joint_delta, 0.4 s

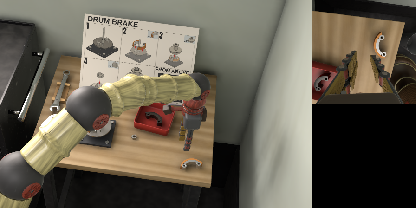R joints 21 28 24 67 1 61 37, 681 -247 76, 1 0 -100, -85 -53 -1, 32. Torso joints 100. Base. Camera -323 -588 1447, 60 28 -75, 49 -87 7

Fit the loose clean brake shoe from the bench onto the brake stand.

R532500507508495489373500 B500500500
